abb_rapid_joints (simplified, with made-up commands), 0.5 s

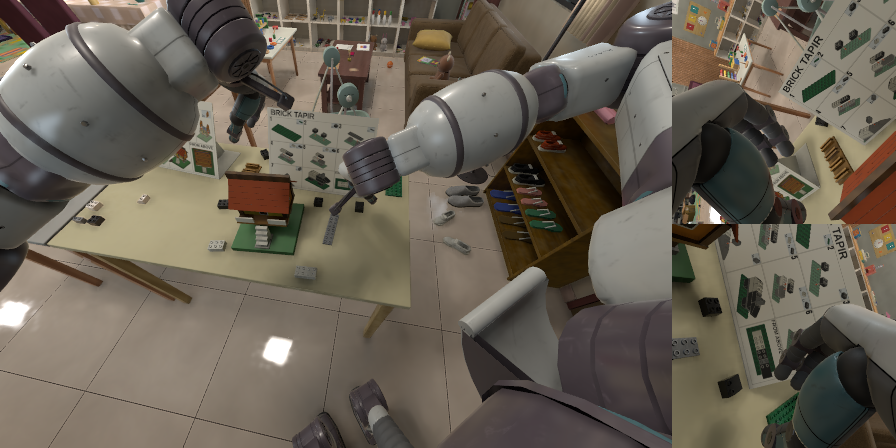R joints 125 67 -122 141 33 -91 75, 532 -333 180, -3 -46 -89, 100 -6 0, 50, tips 22 23 153, 33 93 154, 9 93 155. L joints 101 17 -68 110 36 -101 28, 710 -88 360, 31 40 -86, -79 61 0, 49, tips 21 -23 153, 34 -93 154, 9 -93 155. Torso joints 463. Base. Head -30 55. Camera 187 -36 651, 50 -29 -82, -50 -87 0
T_ROB_R: MoveAbsJ [125.1,66.8,-122.0,140.9,33.1,-91.3,75.5], v10, fine, tool0;
T_ROB_R: g_MoveTo 49.9;
T_ROB_R: Set_thumb [21.6,23.0,152.9];
T_ROB_R: Set_index [33.4,93.2,154.4];
T_ROB_R: Set_middle [8.8,93.4,154.5];
T_ROB_L: MoveAbsJ [101.3,17.5,-68.3,110.5,36.4,-101.0,27.6], v10, fine, tool0;
T_ROB_L: g_MoveTo 49.0;
T_ROB_L: Set_thumb [20.9,-23.2,153.1];
T_ROB_L: Set_index [33.6,-92.6,154.4];
T_ROB_L: Set_middle [8.9,-92.7,154.8];
Set_torso [463.1];
Set_base [0.0,0.0,0.0];
Set_head [-30.1,54.9];

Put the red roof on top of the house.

T_ROB_R: Set_thumb [21.7,22.9,152.9];
T_ROB_R: Set_index [33.4,93.9,154.3];
T_ROB_L: MoveAbsJ [102.8,16.8,-66.9,110.0,37.8,-102.5,26.8], v50, fine, tool0;
T_ROB_L: g_MoveTo 49.7;
T_ROB_L: Set_thumb [21.1,-22.7,153.1];
T_ROB_L: Set_index [33.6,-92.7,154.4];
T_ROB_L: Set_middle [8.8,-92.9,154.7];
Set_base [0.0,0.1,0.0];
